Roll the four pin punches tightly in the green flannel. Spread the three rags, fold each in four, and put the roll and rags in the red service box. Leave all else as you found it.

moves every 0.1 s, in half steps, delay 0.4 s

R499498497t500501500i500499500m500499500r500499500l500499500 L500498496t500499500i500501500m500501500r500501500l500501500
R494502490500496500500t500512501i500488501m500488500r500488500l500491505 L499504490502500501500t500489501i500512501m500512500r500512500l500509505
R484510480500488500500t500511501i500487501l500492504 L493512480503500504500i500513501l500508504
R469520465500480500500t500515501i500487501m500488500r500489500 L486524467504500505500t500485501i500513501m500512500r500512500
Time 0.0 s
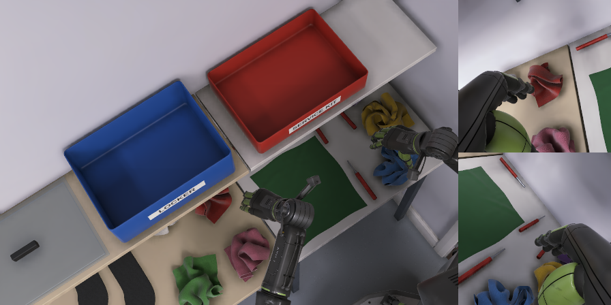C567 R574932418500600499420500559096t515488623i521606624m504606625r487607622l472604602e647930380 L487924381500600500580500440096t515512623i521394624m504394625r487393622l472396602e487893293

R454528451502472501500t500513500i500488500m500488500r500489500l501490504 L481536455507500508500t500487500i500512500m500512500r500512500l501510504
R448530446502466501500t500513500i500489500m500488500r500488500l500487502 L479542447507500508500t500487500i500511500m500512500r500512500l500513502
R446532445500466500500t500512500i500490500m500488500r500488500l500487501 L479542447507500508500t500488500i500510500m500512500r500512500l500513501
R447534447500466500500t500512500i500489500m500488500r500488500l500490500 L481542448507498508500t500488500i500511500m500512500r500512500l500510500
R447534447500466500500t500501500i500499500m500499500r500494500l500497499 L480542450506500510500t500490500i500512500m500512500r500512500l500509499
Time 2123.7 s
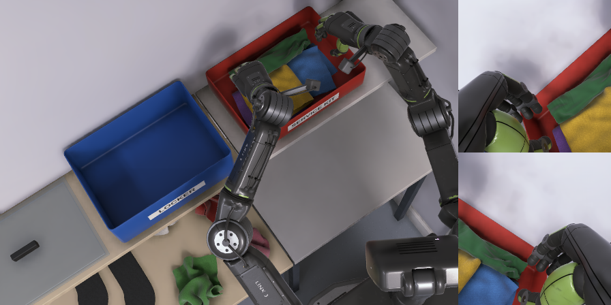C567 R527845459476596515442473577032t515524624i521570625m504570626r488570622l473573609e589870419 L485843433491597522538523410031t515476624i521430626m504430625r487429622l472428609e468839339

R505492482503500502500i500508498m500512499r500514499 L502492480503500502500i500492498m500488499r500487499
R505492482503500502500i500503499r500506499 L502492480503500502500
R506492481503498502500 L505492480503500502500
R506494481503498502500 L505494480503500502500
R505494482505498503500e511504501 L504492481505500503500
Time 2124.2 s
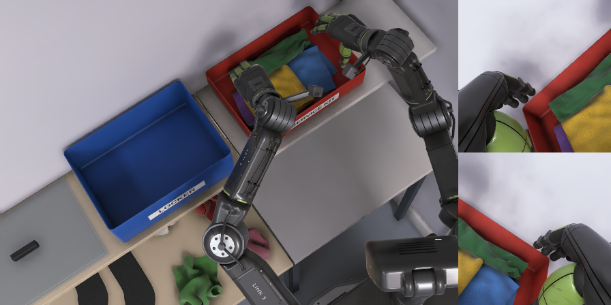C567 R528844456474595517442470576096t515491624i521603625m504603626r488601623l472602603e590871419 L486842430490597524537526411096t515508624i521396625m504398626r487398622l472398603e466840337

R505492482e517498503 L504492481
R505492482503500502500e517494503 L504494481503500502500
R504494484504500500500e515496502 L503496483
R502494488e515498502 L502494488502500501500
R500494491502498501500
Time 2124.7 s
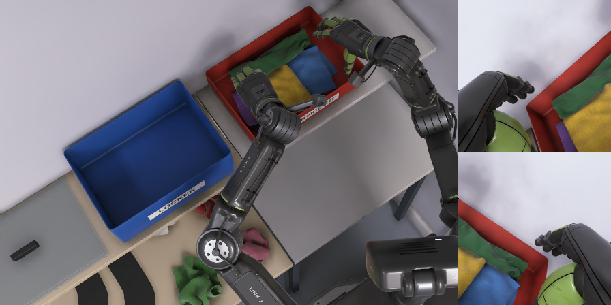C567 R530842453471594521442466574096t515488623i521605624m504606625r488607622l472604602e592872420 L487841425487595528537530412096t515512623i521394624m504394625r487393622l472397603e462840335

hold
hold
hold
L498498495 B499500500
B491500500
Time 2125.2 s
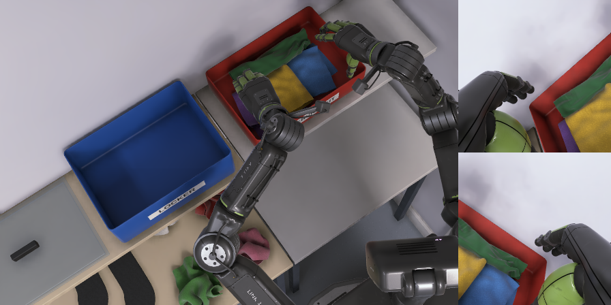C567 R531841450471593523442464573096t515488623i521605624m504606625r488607622l472604602e596871420 L487840423486595530536533413096t515512623i521394624m504394625r487393622l472396603e461840333

B477500500
B462500500
B452500500
R510490483 B447500500
B448500500
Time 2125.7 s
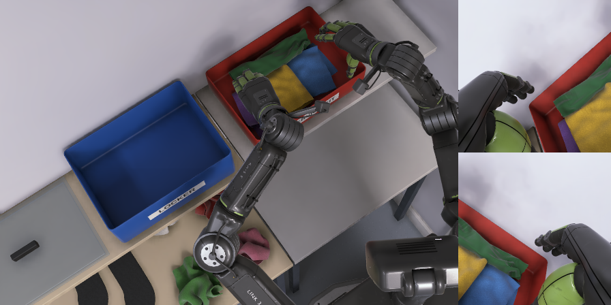C567 R531842450470593523441464572096t515488623i521605624m504606625r488607622l472604602e597871419 L487840423486595529536532413096t515512623i521394624m504394625r487393622l472396603e462839332

B456500500
B469500500
B486500500
hold
hold
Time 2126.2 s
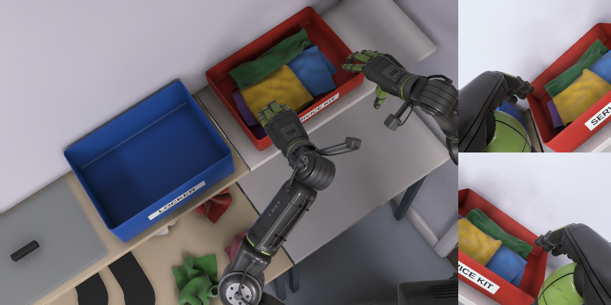C567 R547840426470592523442463572096t515488623i521606624m504606625r488607622l472604602e611871398 L503839398486594530536533413096t515512623i521394624m504394625r487393622l472396603e475839311

hold
hold
hold
hold
hold
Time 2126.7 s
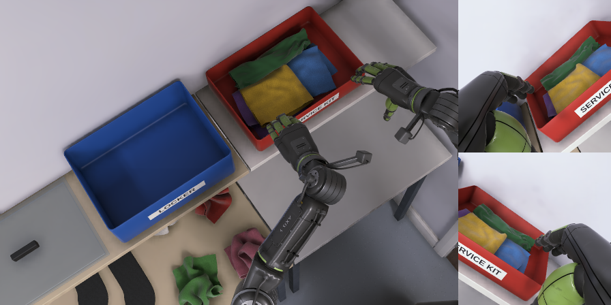C567 R549842422471593522441464573096t515488623i521606624m504606625r488607622l472604602e615871391 L506841394486595529537532413096t515512623i521394624m504394625r487393622l472396603e480840304

L496502503500500500500
hold
hold
R501496494 L501496494
hold
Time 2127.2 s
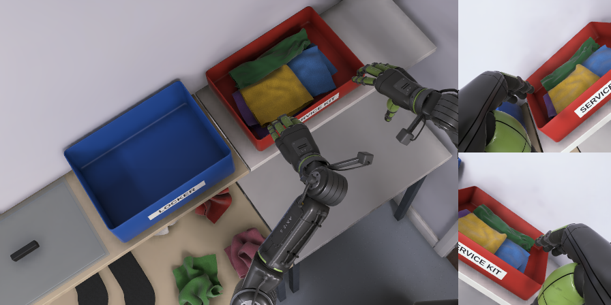C567 R551841420470593523442463572096t515488623i521606624m504606625r488607622l472604602e615871391 L507839393486594530536533413096t515512623i521394624m504394625r487393622l472396603e480839304

hold
hold
hold
hold
hold
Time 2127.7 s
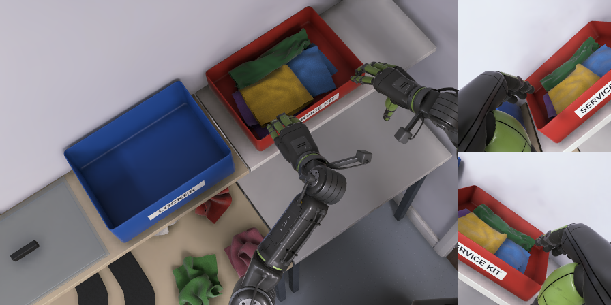C567 R550842421470593523441464572096t515488623i521606624m504606625r488607622l472604602e615871391 L506840394486595530536533413096t515512623i521394624m504394625r487393622l472396603e480839304

hold
hold
hold
hold
hold
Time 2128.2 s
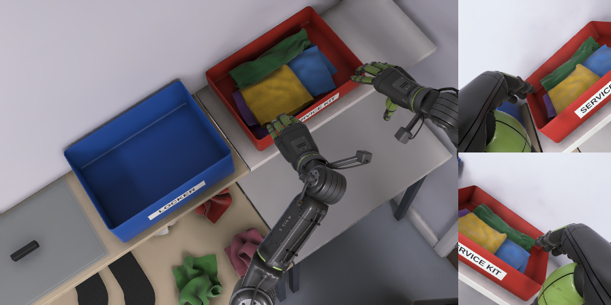C567 R550842421470593523441464572096t515488623i521606624m504606625r488607622l472604602e615871391 L506840394486595530536533413096t515512623i521394624m504394625r487393622l472396603e480840304

hold
hold
hold
hold
hold
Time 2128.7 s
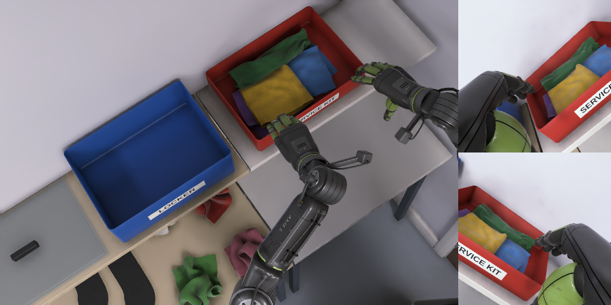C567 R550841421470593523441464572096t515488623i521606624m504606625r488607622l472604602e615871391 L506840394486595530536533413096t515512623i521394624m504394625r487393622l472396603e480840304

done
